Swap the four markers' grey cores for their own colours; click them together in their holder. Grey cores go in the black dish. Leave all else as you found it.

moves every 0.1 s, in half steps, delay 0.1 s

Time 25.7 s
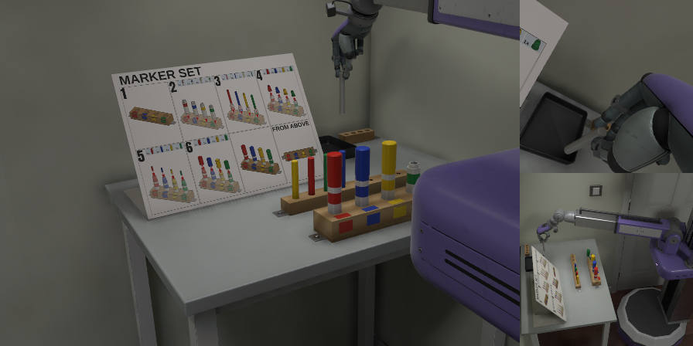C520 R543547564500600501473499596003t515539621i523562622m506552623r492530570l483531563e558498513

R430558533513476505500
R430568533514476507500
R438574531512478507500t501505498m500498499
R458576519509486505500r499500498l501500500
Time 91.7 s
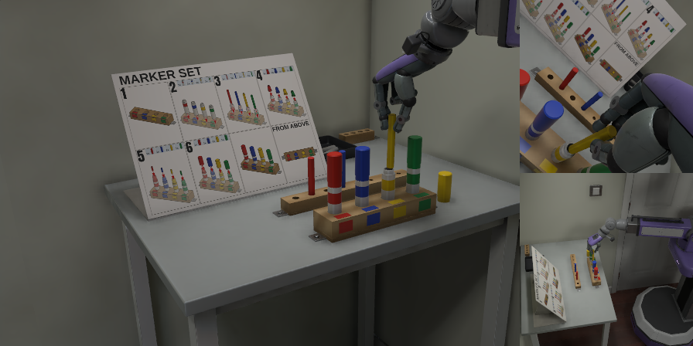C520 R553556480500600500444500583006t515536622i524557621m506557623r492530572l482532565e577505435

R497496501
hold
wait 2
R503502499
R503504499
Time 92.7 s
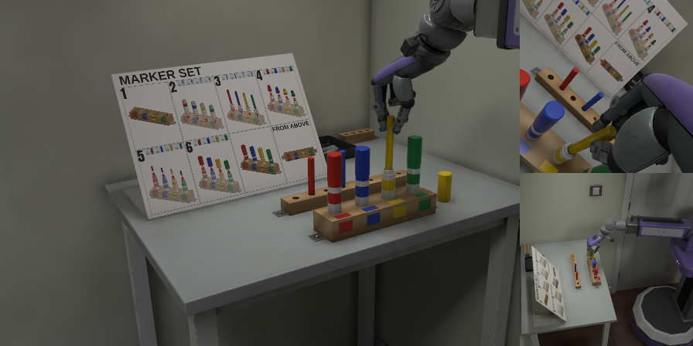C520 R552557481500600500444500583006t515536622i524557621m506557623r492530572l482532565e576506435

R503506499
hold
hold
hold
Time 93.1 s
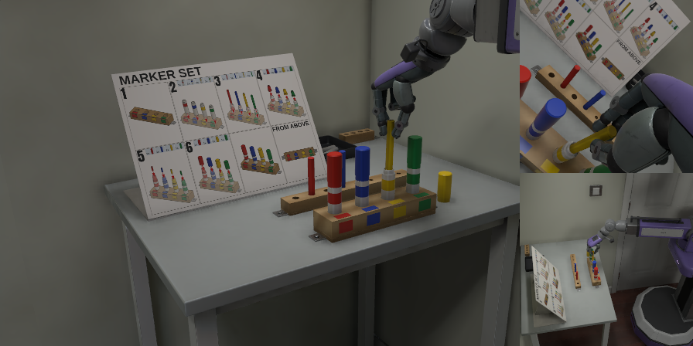C520 R552559481500600500444500583006t515536622i524557621m506557623r492530572l482532565e576507435

R501496498
R503494499
R514496499
R526496498
R522498498
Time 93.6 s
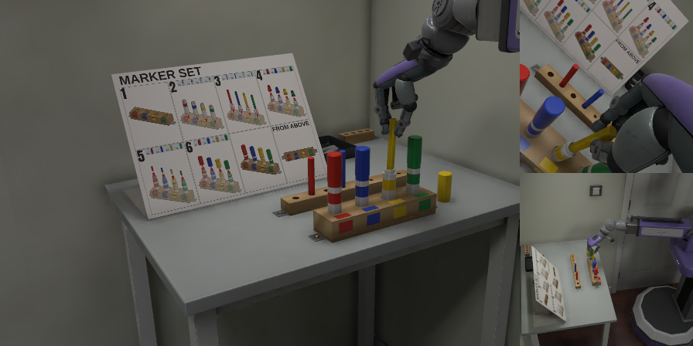C520 R554558481500600500444500583006t515536622i524557621m506557623r492530572l482532565e577507435

hold
hold
hold
hold
R492506498
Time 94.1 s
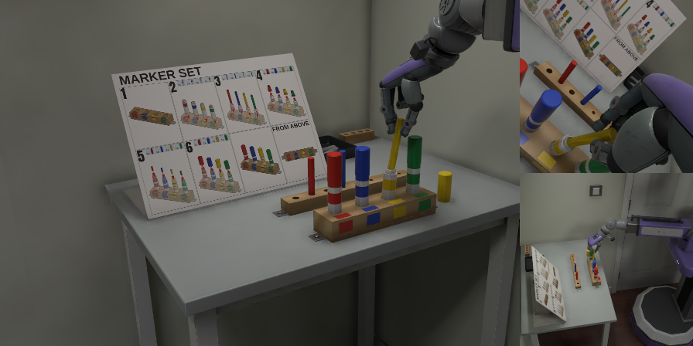C520 R556558481500600500444500583006t515536622i524557621m506557623r492530572l482532565e579507435

R483516498
R480532499
R487544500
R494552499
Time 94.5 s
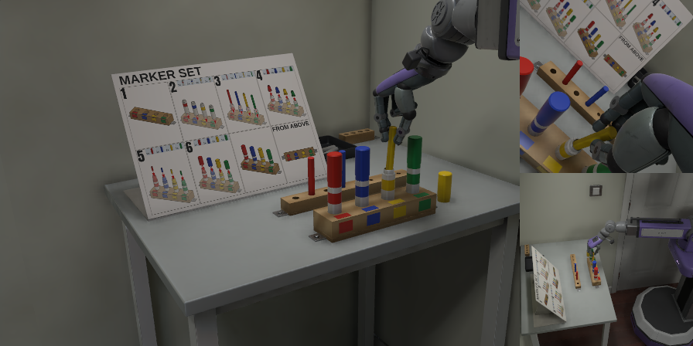C520 R553563480500600500444500583006t515536622i524557621m506557623r492530572l482532565e577510435

R499550497
R501540498
R501526498t500503499i500498500r500500499
Rt500501500i500499500m500499500
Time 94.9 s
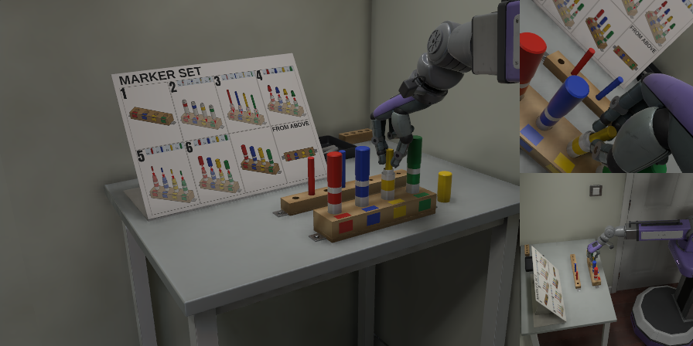C520 R552573480500600500444500583006t515536622i524557621m506557623r492530572l482532565e576518435

Rt500499500i500500499m500501500r499500500l499500500
Ri500501500r499500500l499500500
Rt500499500i500501500m500502500r501500500l501500500
Rt500499500i500502500r501500500l501500500
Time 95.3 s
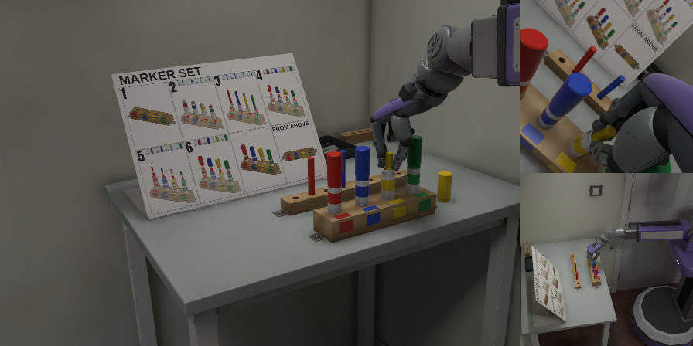C520 R552573480500600500444500583008t515535622i524558622m506558623r491530572l481531564e576519435

Rt500497500i500503500m500503500
Rt500494500i500507500m500507500r499500502l500500502
Ri500508501m500508500r499501503l500500504
Rl500500504
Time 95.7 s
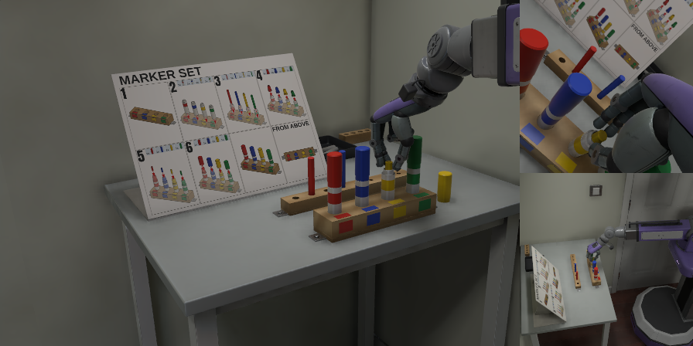C520 R552573480500600500444500583018t515530622i524563622m506563623r492530573l482531565e576519435

Rr500501503l500501504
hold
Ri499500500r500500502l500501502
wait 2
R502472501t500496500i500503500m500503500
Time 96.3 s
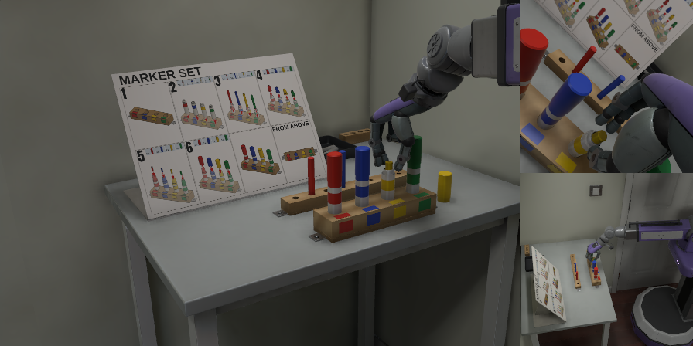C520 R552573480500600500444500583024t515528622i523567623m506567623r491531578l482532570e576519435

R502442501t500493500i500507500m500507500
R508414502
R520408509
R549434526
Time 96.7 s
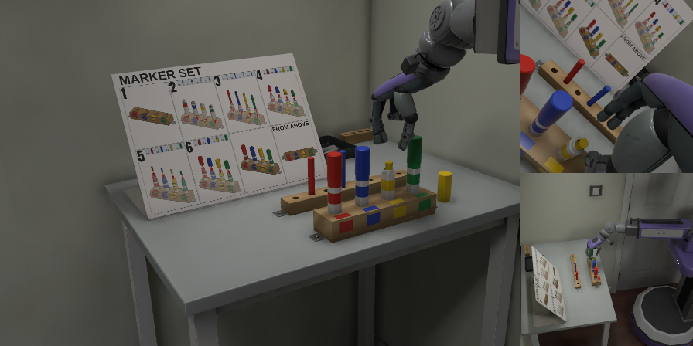C520 R553561481500600500444500583036t515522622i523574623m506574623r491531578l482532570e576511435

R579472544
R598496554
R600506555
R594524550
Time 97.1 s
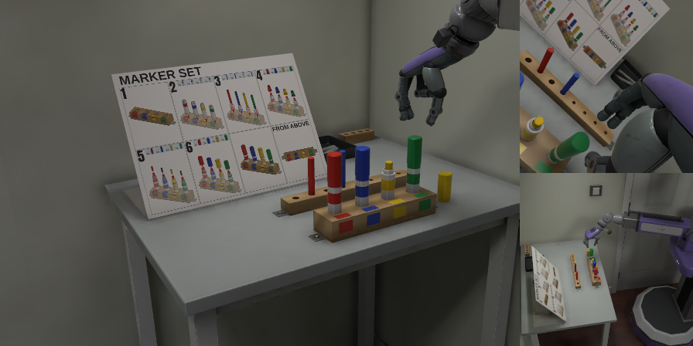C520 R569555490500600500444500583037t515522622i523574623m506574623r491531578l482532570e587504442

R581544543
R555570529
R525588513
R506584501
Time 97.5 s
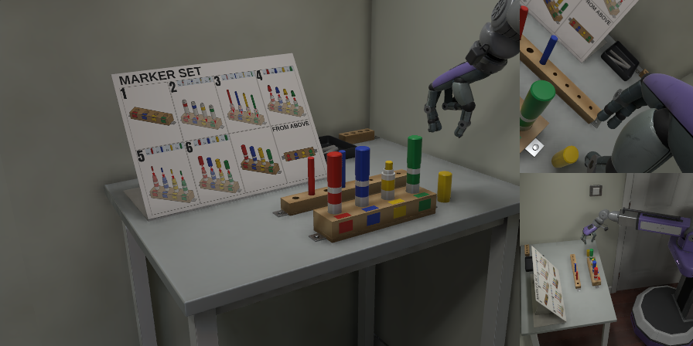C520 R583566498500600500444500583037t515522622i523574623m506574623r491531578l482532570e601512451

R501562498
R501534498
hold
R501500498
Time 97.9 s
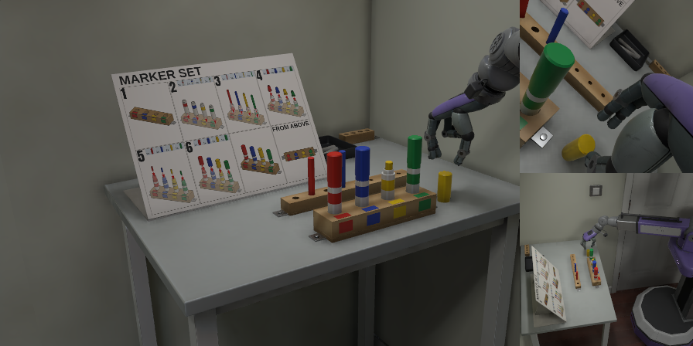C520 R583578498500600500444500583038t515522622i523574623m506574623r491531578l482532570e601523452

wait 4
R498498499
hold
hold
hold
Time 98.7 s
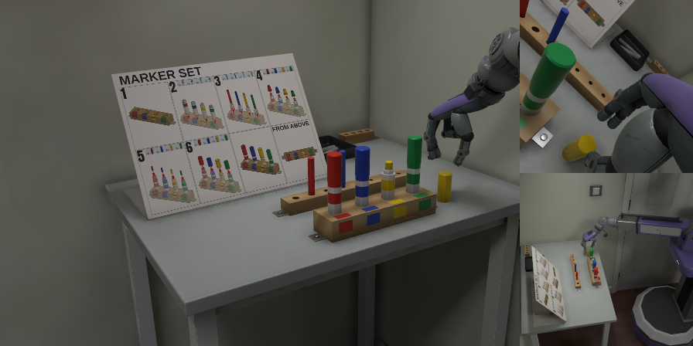C520 R583578498500600500444500583038t515522622i523574623m506574623r491531578l482532570e601523452

R500522500t500503500i500497500m500497500
R501546498t501505499i500499500m500498500r500500499
R501560498t501514497i500495500m500494499r500499497l501500498
R501556498t500500501i500499500m500499500r500500499l501500501
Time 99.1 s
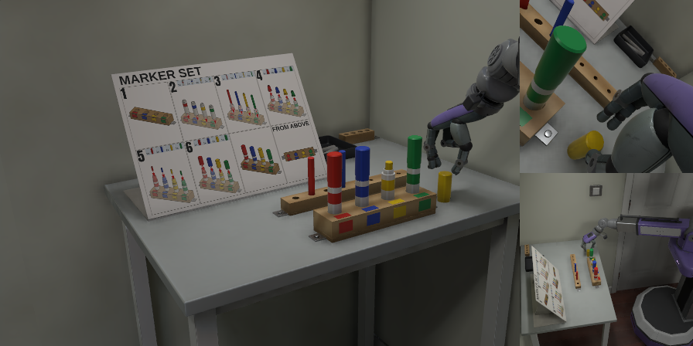C520 R583584498500600500444500583032t515525621i523572623m506572623r491531578l482532570e601527452

R500540500t500505499i500496499m500496499r500500499l501500500
R500522500t499494501i500501500m500501500r500500501l500500502
R501508498
R501502498t500495501m500502501
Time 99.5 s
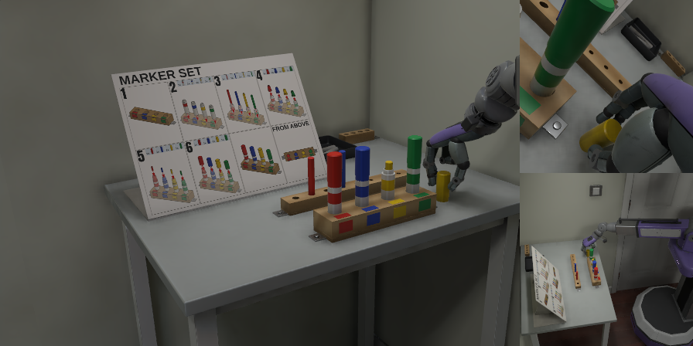C520 R583591498500600500444500583027t515528621i523570623m506569622r492531578l482532570e601535452

hold
Rt500503500i500498500m500498500
Rt500507500i500494500m500494500
Rt500510500i500491500m500491500
Rt500504500i500490499m500495500
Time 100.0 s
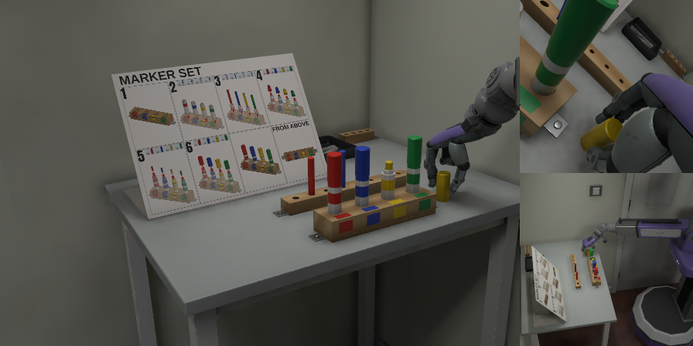C520 R583592498500600500444500583023t515529622i523567623m506567623r492531578l482532570e601535452

Rt500499500i500497500m500500499
Rt501510496i499496499m500495498r500500498l501500499
Rt503522492i499493498m499491496r500499496l501499497
Ri499492498m499490497l502499496
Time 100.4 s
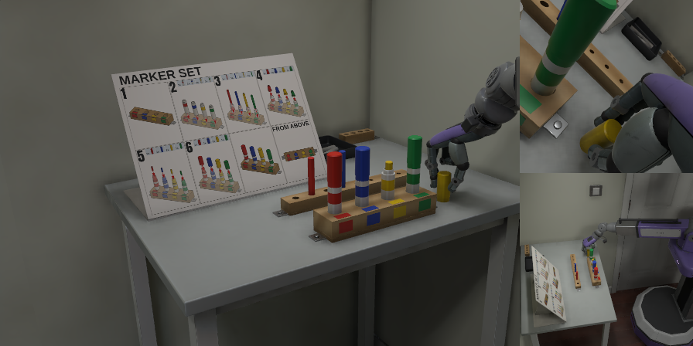C520 R583592498500600500444500583018t515530622i524564623m506564622r492531578l482532570e601535452

Rt502518493i499491497r500499496l502499496
Ri498490497m500490496r500499496l502500496
Rt501518493i498489498r500499496l501499496
Rt501519493m500489496r500499496l501499496
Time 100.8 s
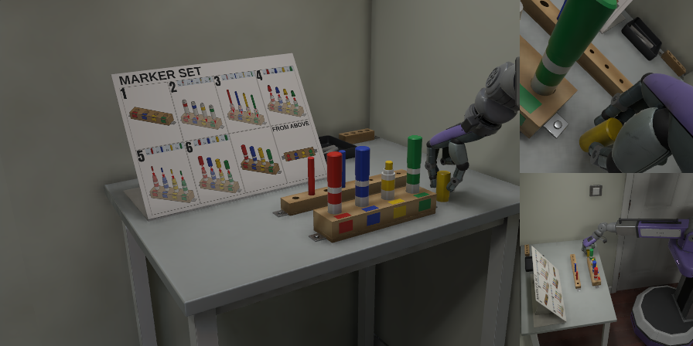C520 R583592498500600500444500583017t516532621i524564623m506564623r492530573l484531564e601535452

Ri498489497r500499496l501500496
Rt502520492r500499496
R501494498t502522491m500489495r500499496
R501478498i499489497r500499496l500500498
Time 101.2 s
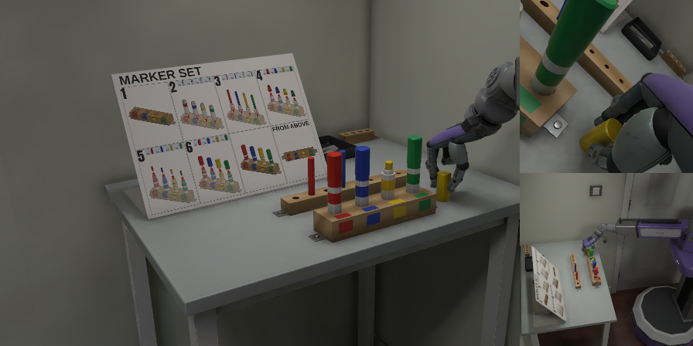C520 R583592498500600500444500583017t515532622i523564623m506564623r492528569l484530559e601535452

R501456498r500500496
R500430500t502523491i498488497m499488495l500501499
R500408500t502523490
R501396498t503524490i498487497m500487495r500501497
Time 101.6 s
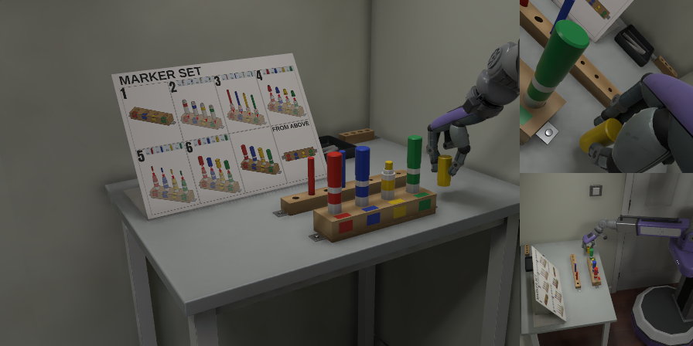C520 R583581498500600500444500583017t515532622i524564623m506564623r492528566l483531557e601528452

R499390497t503525489i498487496m500487494
R498390499
R488398493
R460422477
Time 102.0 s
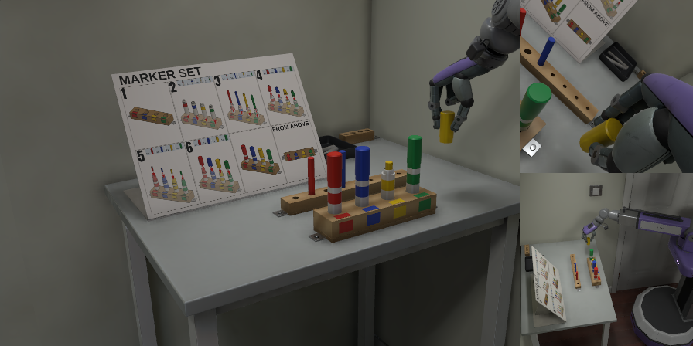C520 R583559498500600500444500583016t515532621i524564623m506564623r492529564l483531557e601510451

R430450461
R413480451
R409496450
R411504450
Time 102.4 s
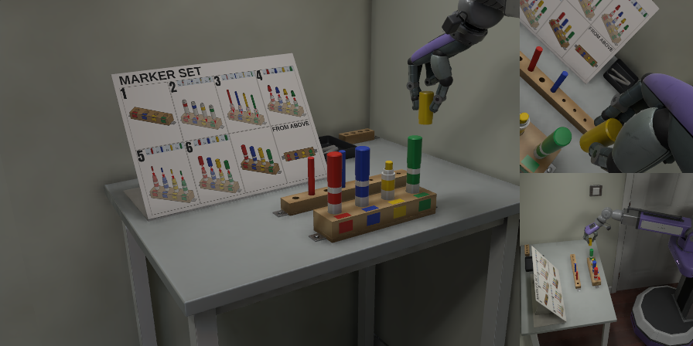C520 R568550490500600500444500583016t515532621i524564623m506564622r492529564l483531557e591501445

R420504455
R439504465
R460502477
R481500488
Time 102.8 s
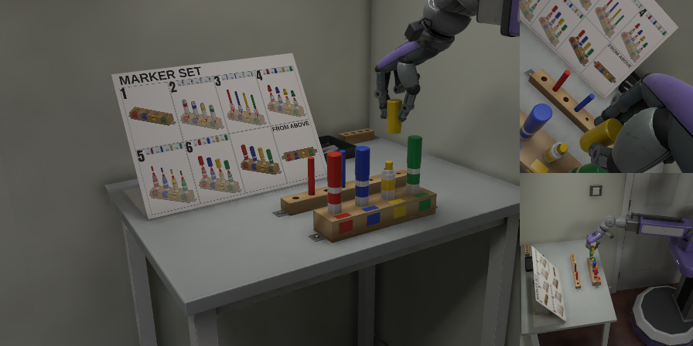C520 R553551482501600500444500583016t515532621i524564623m506564622r492529564l483531557e577501436

hold
hold
hold
hold
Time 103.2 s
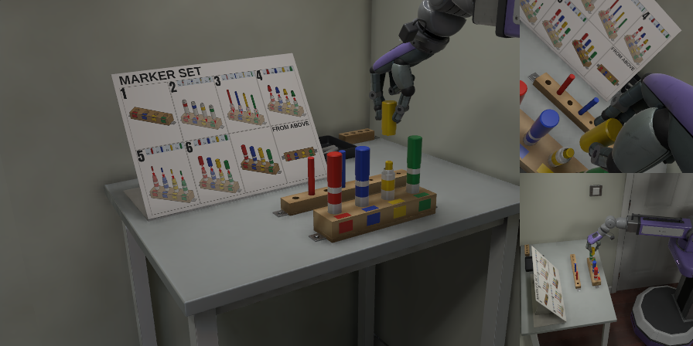C520 R552551481500600500444500583016t515532621i524564623m506563622r492529564l483531557e576502435

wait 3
R503522499
R504544497
R503550499
R501542498
